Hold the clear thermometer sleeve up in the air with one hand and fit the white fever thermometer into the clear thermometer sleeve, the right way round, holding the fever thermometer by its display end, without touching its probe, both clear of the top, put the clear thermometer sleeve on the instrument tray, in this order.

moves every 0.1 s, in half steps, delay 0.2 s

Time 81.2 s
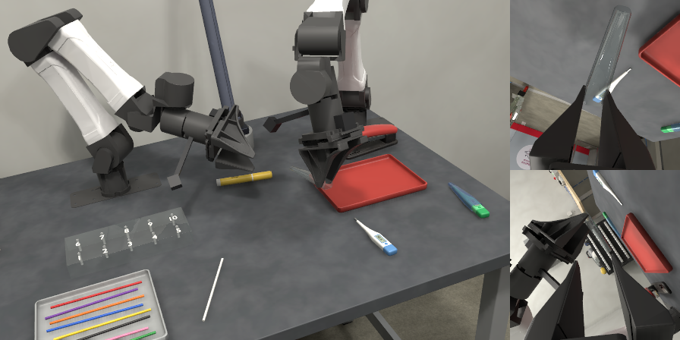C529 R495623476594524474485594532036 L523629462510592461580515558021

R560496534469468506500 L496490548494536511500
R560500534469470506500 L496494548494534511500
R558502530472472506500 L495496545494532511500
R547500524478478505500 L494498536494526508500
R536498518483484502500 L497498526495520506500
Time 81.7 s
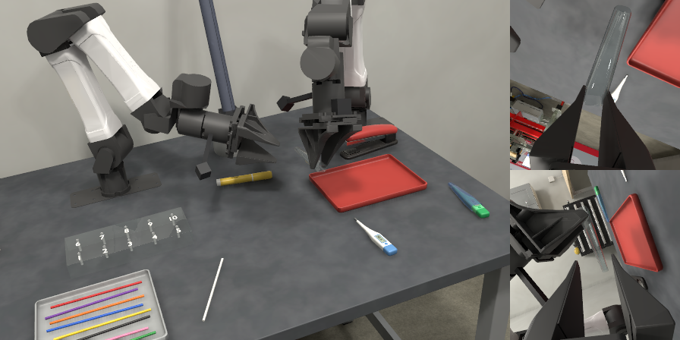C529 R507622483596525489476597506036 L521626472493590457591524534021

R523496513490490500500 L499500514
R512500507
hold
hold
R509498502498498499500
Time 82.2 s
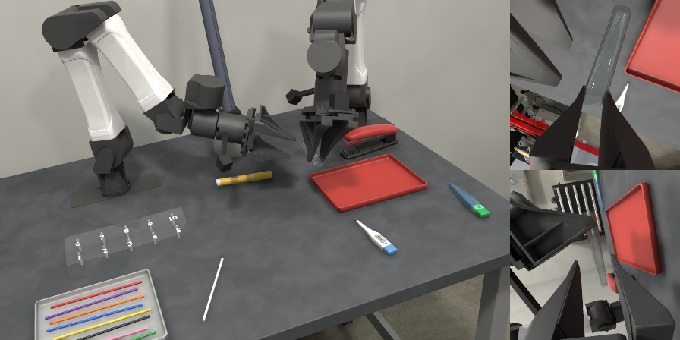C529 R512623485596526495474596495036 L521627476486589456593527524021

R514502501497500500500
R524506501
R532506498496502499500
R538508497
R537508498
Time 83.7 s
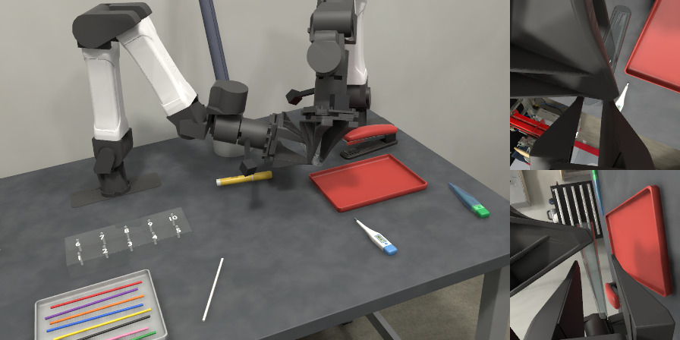C529 R523626485596526494473596493030 L521627476486589456593527524021

hold
hold
hold
L500498500499502502520
hold
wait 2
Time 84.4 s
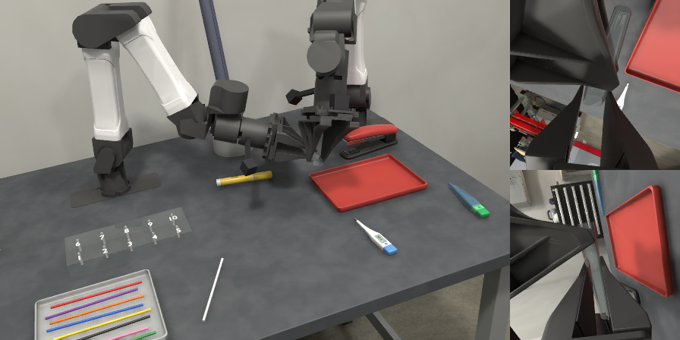C529 R523626485596526494473596493012 L521627476485589456593527524041

L501496498
L506492492500500500500
L513486480501500498500
L521478463501500498500
L535482443504498495500
L550494427507496491500
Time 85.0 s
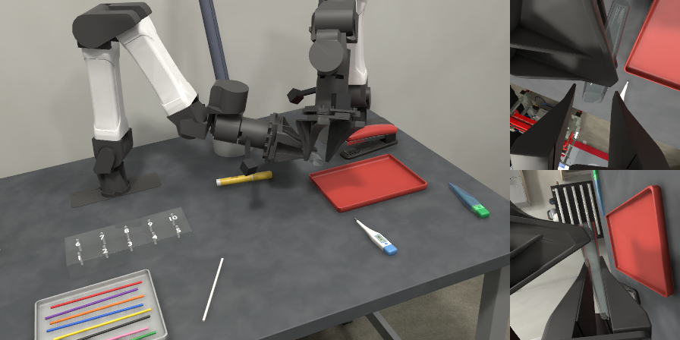C529 R523626485596526494473596493012 L523625473486589457593527524041

L560510415511494486500
L569526406514492483500
L573540405515490481500
L573552407516490480500
L570562415516490480500
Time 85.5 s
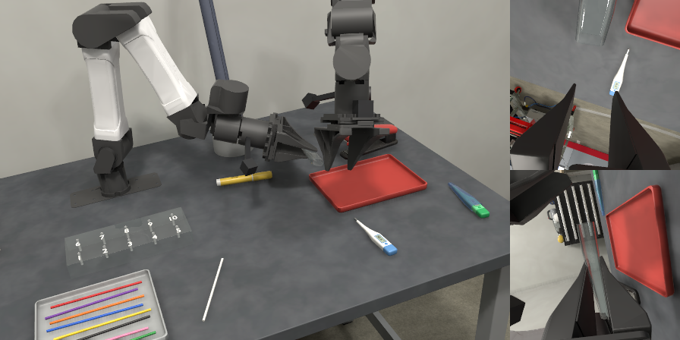C529 R523626485596526494473596493012 L533626458495592461594517529041

L564568423515492481500
L554564435515494484500
L541552451511494489500
L528534468508496493500
hold
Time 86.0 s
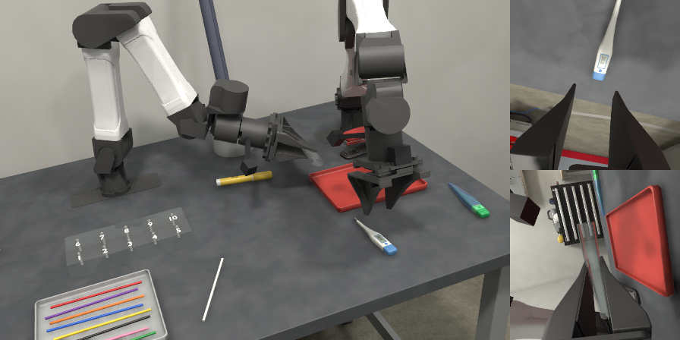C529 R523626485596526494473596493012 L547639439510595472593501537041

L508508493502500497500
hold
hold
L504516498
L501528498
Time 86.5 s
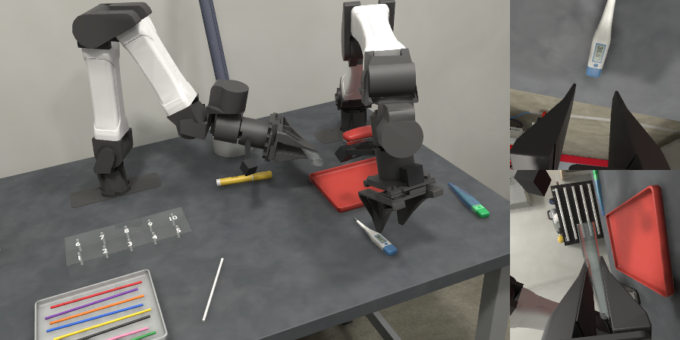C529 R523626485596526494473596493012 L548640437512596473593499537041

L505544497
L505554497
L502554497
L505548497
L504536498501502498500
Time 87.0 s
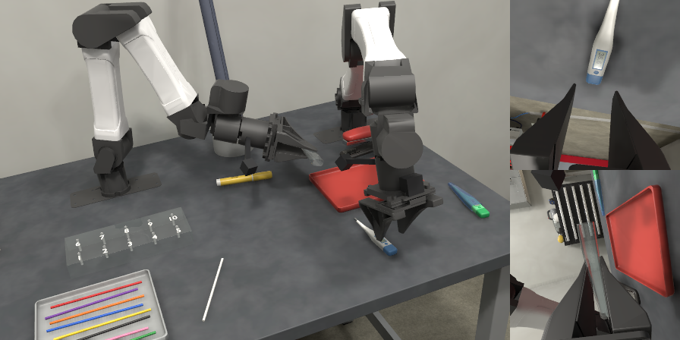C529 R523626485596526494473596493012 L548648437512596473593499537041

L504526498
hold
hold
hold
L503510502503500500460
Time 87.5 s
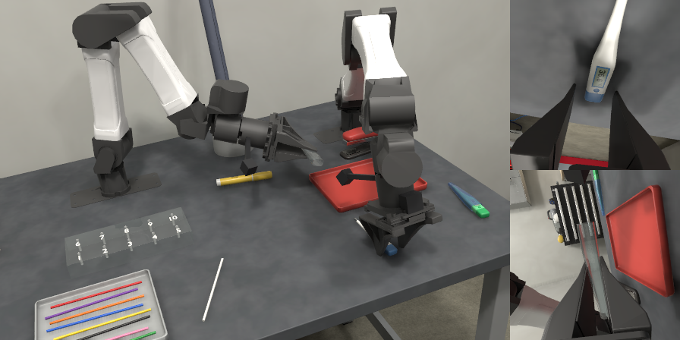C529 R523626485596526494473596493012 L548651436512596473593499537041

L505510504503500500460
L506510502501500498465
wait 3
L505510504
hold
hold
L506498502
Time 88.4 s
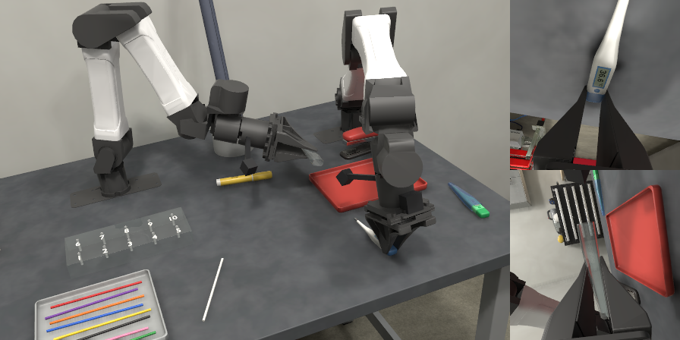C529 R523626485596526494473596493012 L548651436512595473593499537018

L502484501500500500500
L496464502500502503500
L486446499497504508500
L474426500494506513500
L460414502494510518500
L447410509494512523500
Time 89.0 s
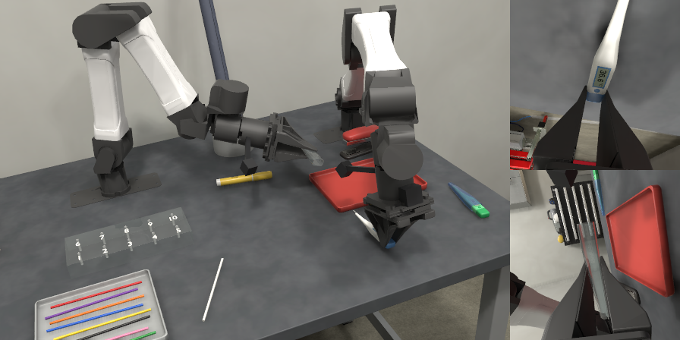C529 R523626485596526494473596493012 L546645437507596473594503535018

L435412515493514528500
L436426523495512529500
L442442525496510525500
L457458522497508520500
L468472521499504514500
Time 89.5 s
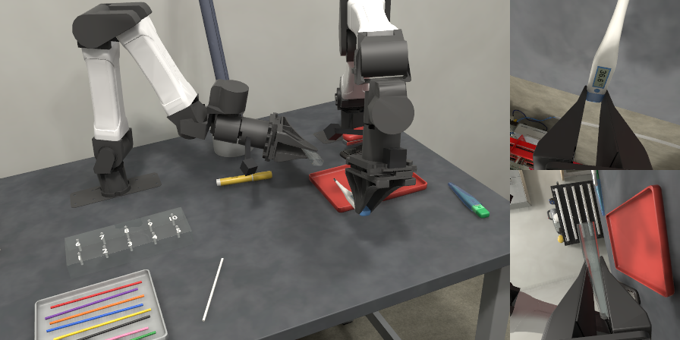C529 R523626485596526494473596493012 L534630440487594470594521527018

hold
hold
L493494502
hold
hold
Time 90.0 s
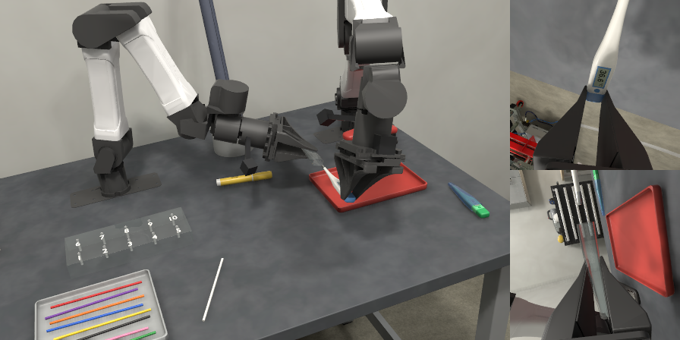C529 R523626485596526494473596493012 L530627442481594470593527525018

L496496502
L495498503
L493498509497500500500
L492496514
L492494519
L492494519497500500500
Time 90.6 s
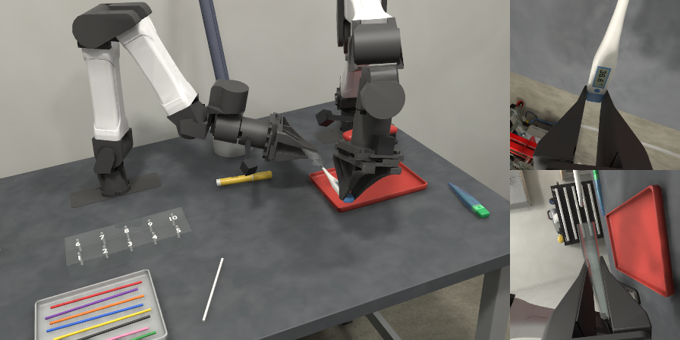C529 R523626485596526494473596493012 L530627443481593470593527525018

L493494522
L493496525
L492496529
L490496533
L490496535
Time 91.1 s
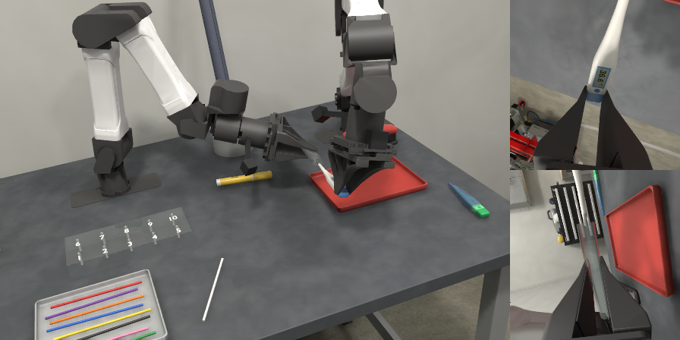C529 R523626485596526494473596493012 L528627448481593469593527525018

L491496534
L493498528
L494498521
hold
hold
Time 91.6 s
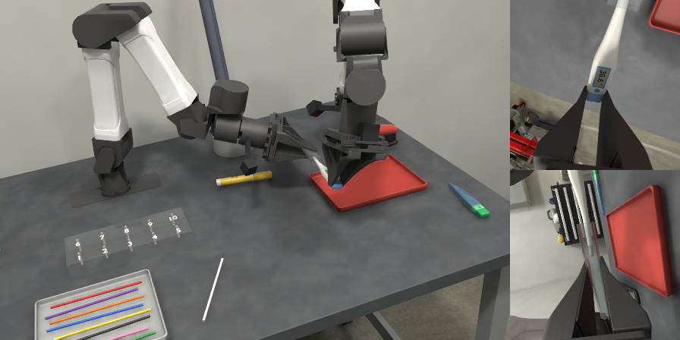C529 R523626485596526494473596493012 L527627455481593469593527525018

hold
R500500497500502500500 L495496516498502499500
R501498493498504499500 L490498533500502500500
R499498489498506499500 L486500550506502502500
R498496483498508499500 L484504559510502503500
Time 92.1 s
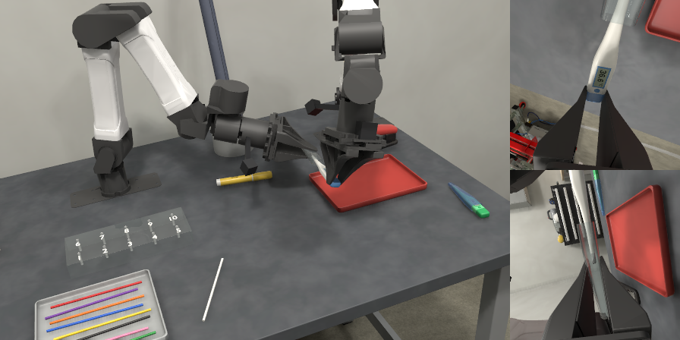C529 R523626484596526494473596493012 L526627457481593469593527524018

R497494478498510499500 L485504564513502503500
R495494471497514498500 L488506570516504500500
R493492464496516499500 L486508586521504499500
R491492460494518498500 L484510594526506500500
R489490456494520498500 L481510602529506502500
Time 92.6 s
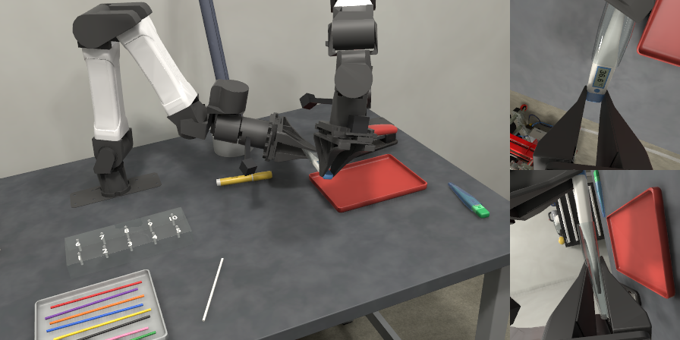C529 R523626483596526492473596493012 L523627464479593470593528524018

R488488450495522496500 L480512609532506502500
R484486434492530497500 L481512625542508502500
R479482420491536495500 L478512638550510504500
R473480408491542495500 L475514648559510506500
R472480404492544494500 L475514654563512507500
